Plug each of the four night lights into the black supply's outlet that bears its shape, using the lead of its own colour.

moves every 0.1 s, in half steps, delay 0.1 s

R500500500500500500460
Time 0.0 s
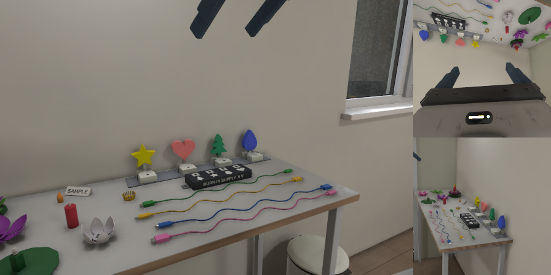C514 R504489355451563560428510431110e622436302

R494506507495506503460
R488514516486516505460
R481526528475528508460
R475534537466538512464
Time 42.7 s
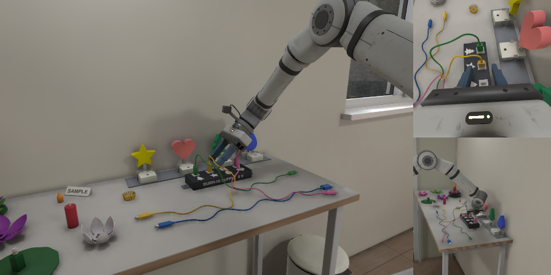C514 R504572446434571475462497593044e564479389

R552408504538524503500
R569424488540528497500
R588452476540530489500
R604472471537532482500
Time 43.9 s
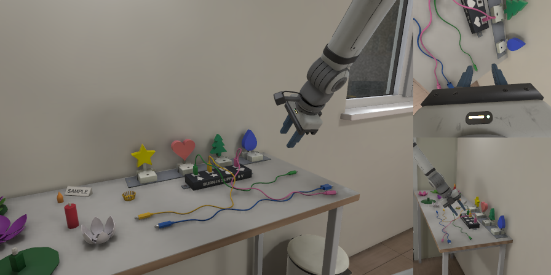C514 R558553434486580558484441579044e582437341

R554510482498510467500
R554510482498510467500
R571516478494512457500
R587526473488516448500
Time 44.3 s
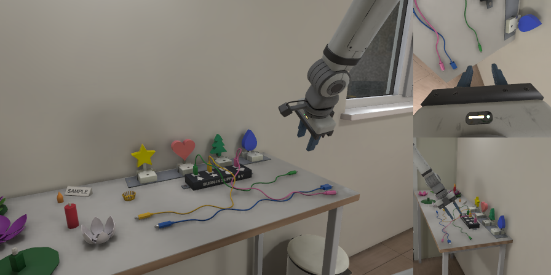C514 R570555430511581558475446580044e582436338

R585546473478516445500
R570562476470514445500
R545582484463510448500
R522594493462506452500
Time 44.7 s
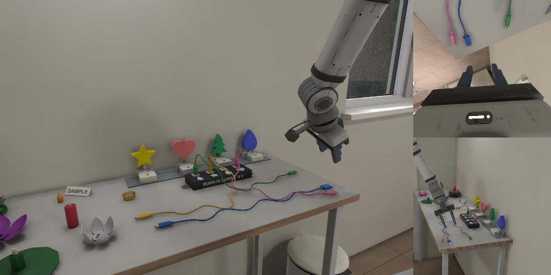C514 R587565424547578542467472590044e577441348

R507586498468504462500
R502564499477502474500
R500532498487500487500
hold
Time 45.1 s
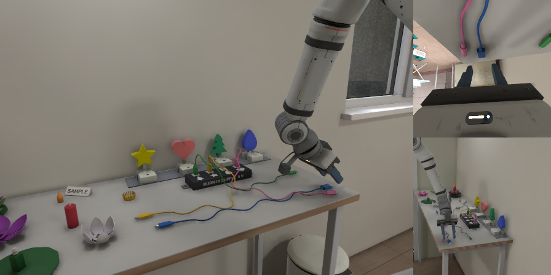C514 R589580424566571525465499594044e566455368

R500500500500500500500
hold
R500500500500500500486
R496502499
R490504498
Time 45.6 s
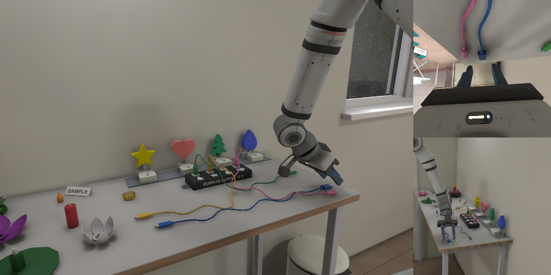C514 R588581424567571524465500594044e565457370

R488504497
R488504497502498500500
R490504498
R490506498500498500500
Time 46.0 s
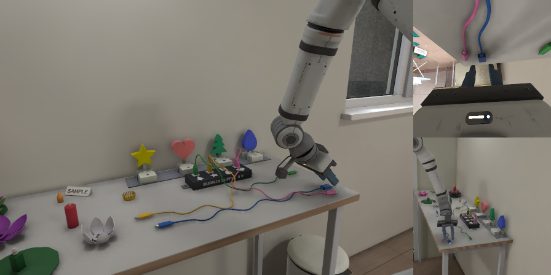C514 R586582423566570525465500594030e564458370

R492506500
R494508499
R498510500
R500512500
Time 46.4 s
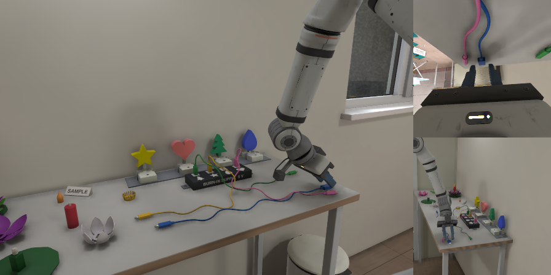C514 R585583423566570525464500593030e562459371

R500512500
R500512498
R500512500
R500512500
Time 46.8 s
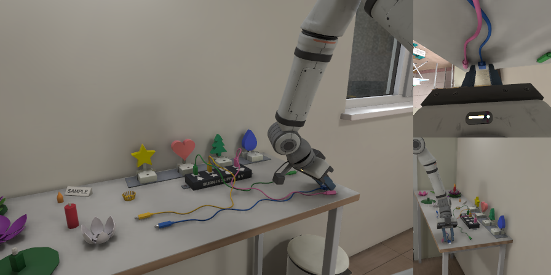C514 R585585423566570525464500593030e562460372

R500500500
hold
hold
hold
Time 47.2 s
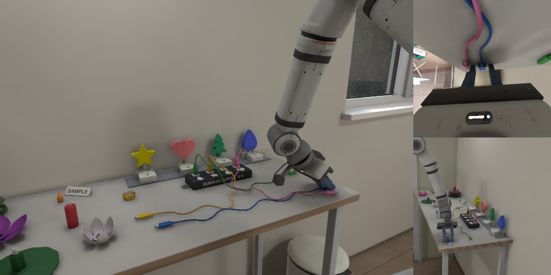C514 R585586423566570525464500593030e562461372

hold
hold
R500500500500500500470
hold
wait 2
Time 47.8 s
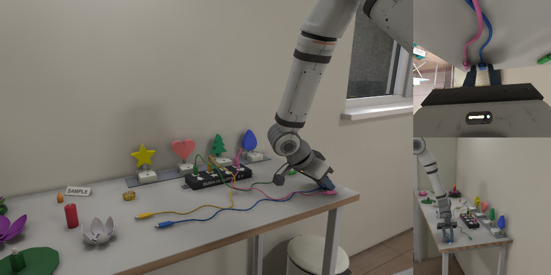C514 R585586423566570525464500593022e562461372

hold
hold
hold
hold
R502474500506498508500
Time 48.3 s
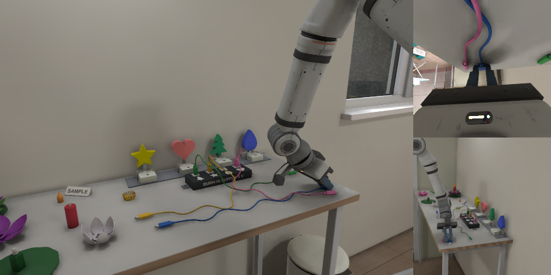C514 R585586423566570525464500593016e562461372

R502446500514498518500
R500418500525500533500
R496408501533500543500
R486408507535498550500
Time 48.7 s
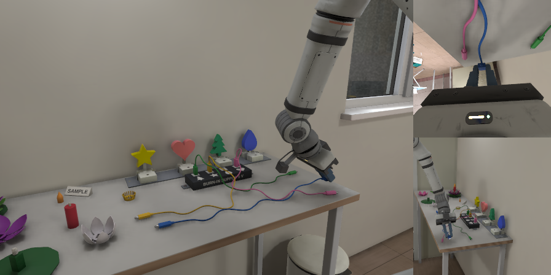C514 R585579423560574531464491593016e568451363

R477416511533496553500
R458428519528492556500
R441440525523488557500
R423456529515486559500
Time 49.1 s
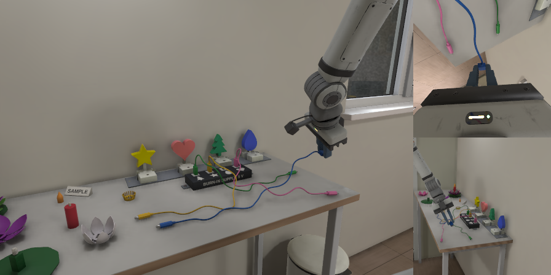C514 R580559425526581552474454585016e580438342

R415470535506484559500
R417482536497484555500
R423492531490484549500
R421494530483482547500
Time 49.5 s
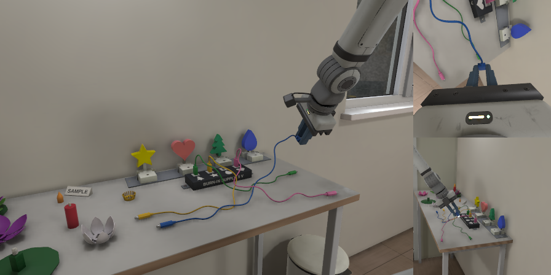C514 R563552431487581557487441580016e584436338

R410498534476478548500
R400500538470474548500
R394504540463468545500
R392506540458464537500
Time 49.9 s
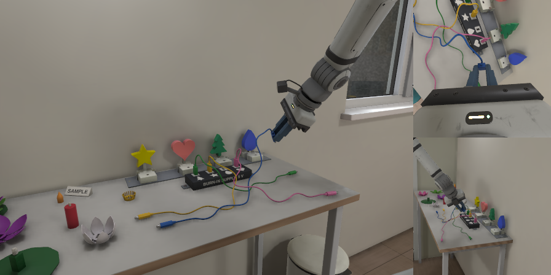C514 R545552438453579540494452587016e584440349

R385510540454460528500
R383520540454458520500
R390540537457456508500
R411556530465462502500
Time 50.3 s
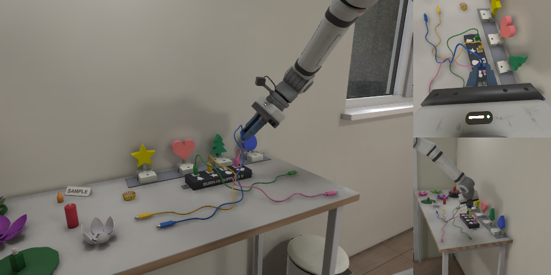C514 R523553446432573499476479595016e577456372

R449562517474476498500
R483550504482490498500
R499526498
hold
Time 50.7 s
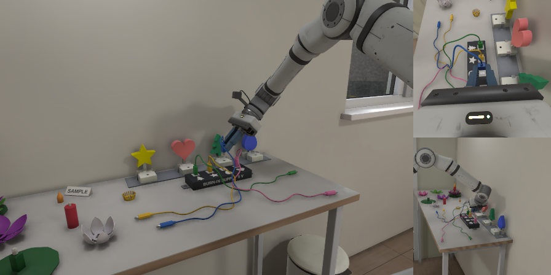C514 R511564450436571471458499591016e569477389

hold
hold
hold
hold
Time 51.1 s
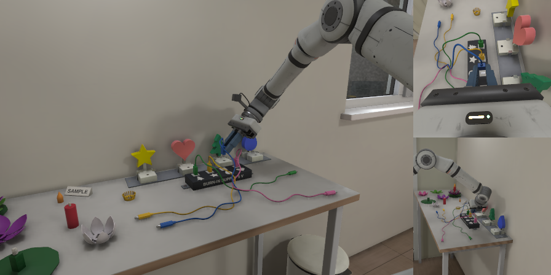C514 R511565450436571471458500591016e569477389

R500512500
R500524500
R500532500
R500530500
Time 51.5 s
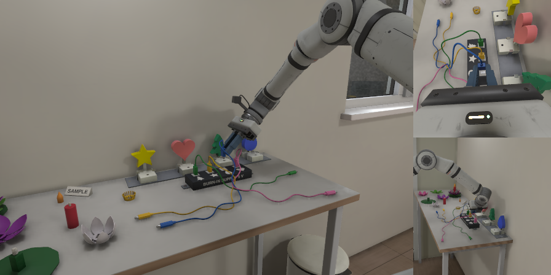C514 R511568450436571471458500591016e569478390

R500530498
R498528500500502500500
R498522500
R500514500
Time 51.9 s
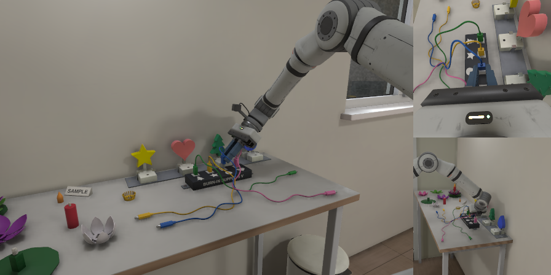C514 R511574450435571471459500591016e568481392

R502510499
R500508500
R500510500
R500510500
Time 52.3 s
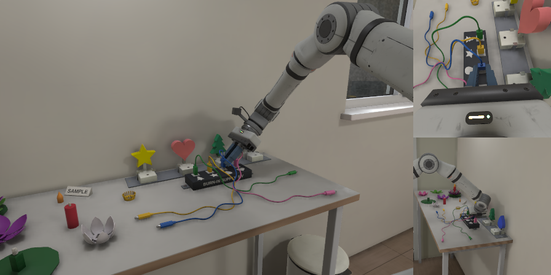C514 R511576450435570471459500591016e568483392

R500510500
hold
hold
R498512500
R498516500
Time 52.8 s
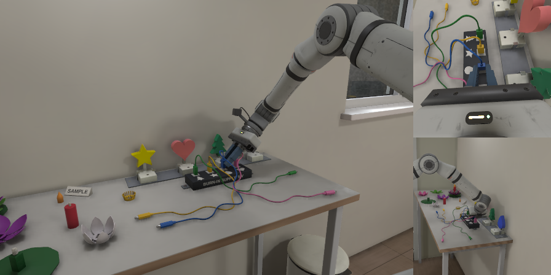C514 R511577450435570471459499591016e568483393

R498518500
R498522500
R499522498
R497522497
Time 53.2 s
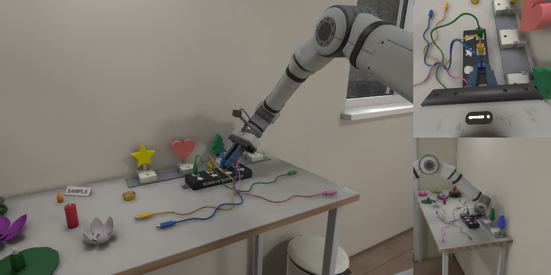C514 R511578450435570471459499591016e568484393

R497526497
R497530497
hold
hold
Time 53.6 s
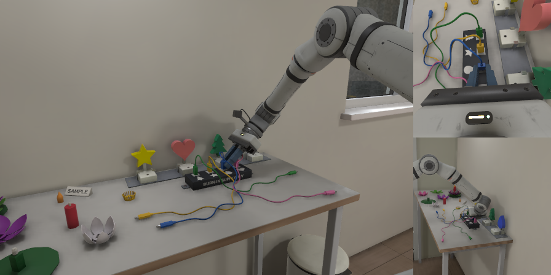C514 R511578450434569471459499591016e568485394

hold
R497532497
hold
R497534497
R497536497
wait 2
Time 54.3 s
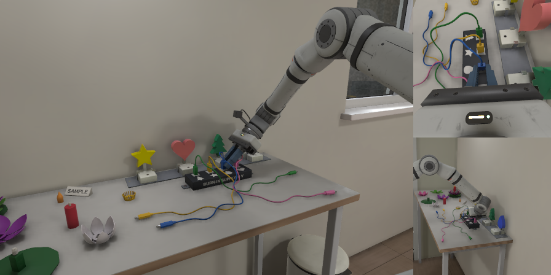C514 R511578450433569471459499591016e568485394

hold
R499522498
R499510498
R500502498
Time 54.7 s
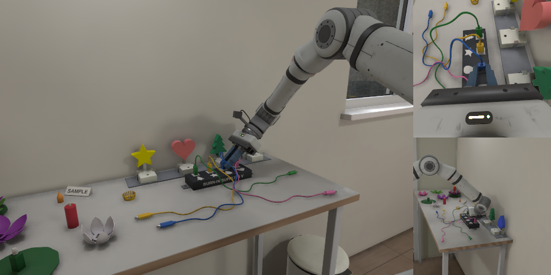C514 R511579450434569471459499591016e568485394

R500496498
hold
hold
hold
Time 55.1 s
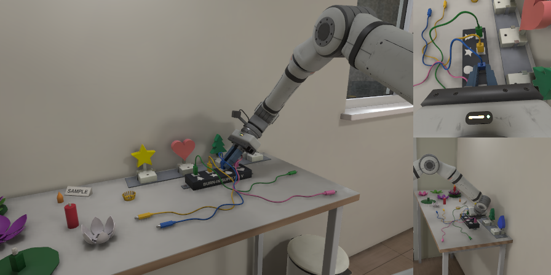C514 R511579450435571471459500591016e568484393

R500496500500498500528
R500498500
hold
R504498501
R517482506502504500500
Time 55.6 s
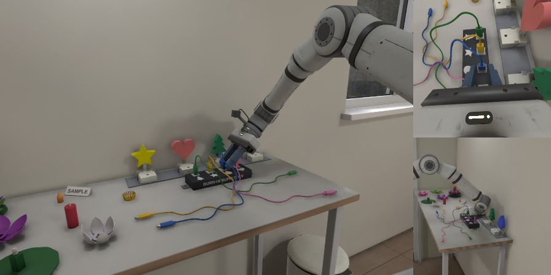C514 R511578450436571471458500591029e568484393

R532462514506508501500
R539434518519514505500
R537416519535520506500
R534410512547522503500
